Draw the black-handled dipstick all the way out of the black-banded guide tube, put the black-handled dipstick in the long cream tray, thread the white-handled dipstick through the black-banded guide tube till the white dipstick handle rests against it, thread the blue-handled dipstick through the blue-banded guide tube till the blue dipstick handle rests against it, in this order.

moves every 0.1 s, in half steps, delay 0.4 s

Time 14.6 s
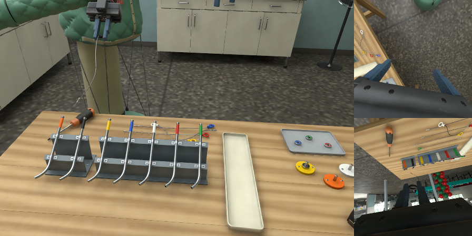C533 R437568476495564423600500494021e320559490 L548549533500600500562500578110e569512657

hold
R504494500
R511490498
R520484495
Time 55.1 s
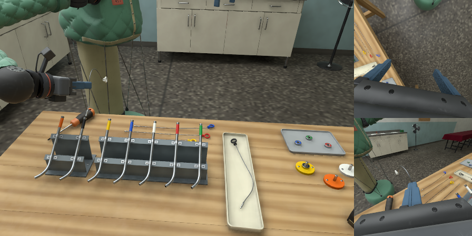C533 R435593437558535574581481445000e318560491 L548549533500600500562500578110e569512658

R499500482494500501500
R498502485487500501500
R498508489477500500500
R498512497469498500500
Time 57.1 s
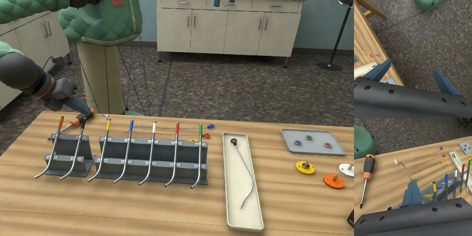C533 R434609424555575538583455468000e313557493 L548549533500600500562500578110e569512658

hold
hold
hold
R499496503
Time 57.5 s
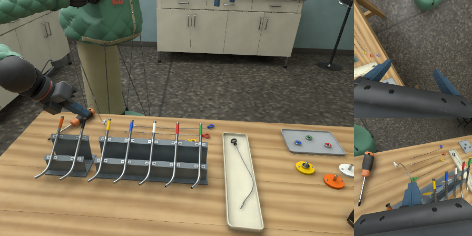C533 R433610423555575538583454468000e314557493 L548549534500600500562500578110e569512658

hold
hold
hold
hold
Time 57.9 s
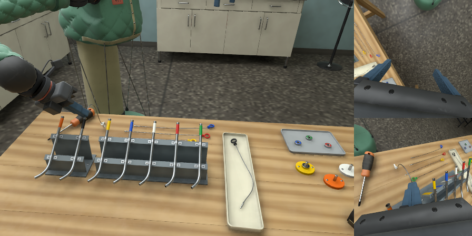C533 R434610423555575538583455468000e314557493 L548549533500600500562500579110e569512658

R499496503500500500520
hold
hold
hold
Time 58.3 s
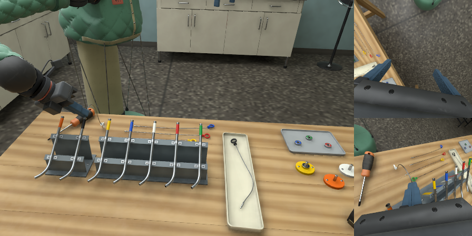C533 R433610423555575537583455468000e314557493 L548549533500600500562500578110e569512658

hold
hold
hold
hold
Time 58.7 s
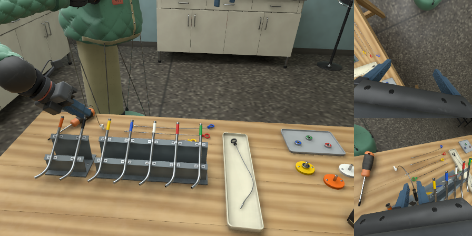C533 R433610422555575538583455468020e314557493 L548549533500600500562500578110e569512658

R499494505493498504506
R499494510486498508500
R501494518476494514500
R502494522466492520500
R501494525459490525500
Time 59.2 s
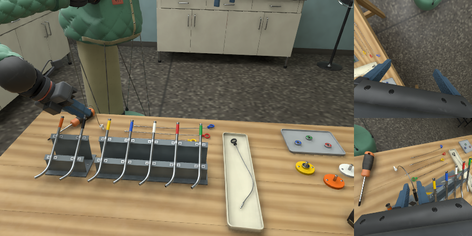C533 R433610423555575537583455469020e314557493 L548549533500600500562500578110e569512658

R500498528455490527500
R500502528457490526500
R501500525460490524500
R501500518472494519500
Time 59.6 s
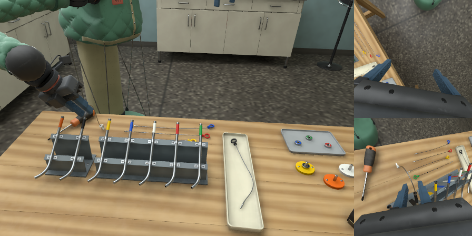C533 R434609426543587523590460481026e311554494 L548549533500600500562500578110e569512658

R501498513484496512500
R501498509491498505500
hold
hold
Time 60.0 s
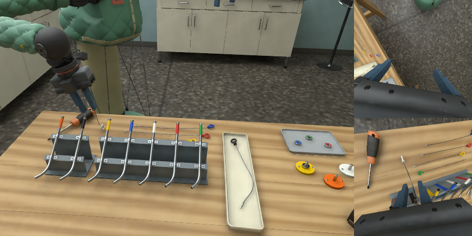C533 R434610431525597498597475498026e309553495 L548549533500600500562500578110e569512658

hold
R499496503500500500474
hold
hold
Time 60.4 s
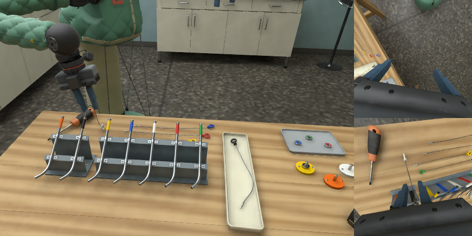C533 R434611432522597493598478500026e309553495 L547549533500600500562500578110e569512658

hold
hold
hold
hold
R500496500504500500500
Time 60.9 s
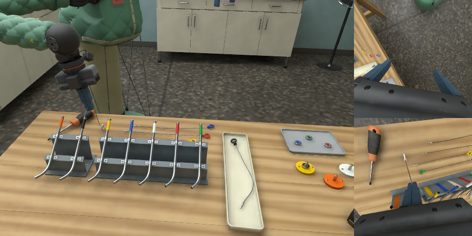C533 R434611432522597493598478500000e309553495 L548549533500600500562500579110e569512658

R501496497510500501500
R500498493519502500500
R500498488528502500500
R500500484534502498500
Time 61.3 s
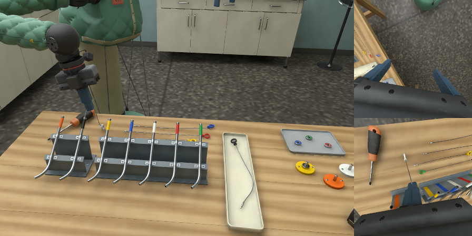C533 R434611432522597493598478500000e310554495 L548549533500600500562500579110e569512658

R500500484537502499500
R499500487532502499500e556516476
R500498488526502501500e554510477
R499498491519502500500
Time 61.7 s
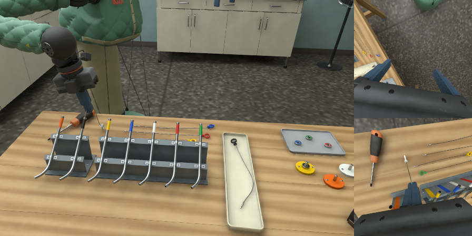C533 R434611429522597509598478496000e316556492 L548549533500600500562500578110e569512658

R499498494512502500500
hold
hold
hold
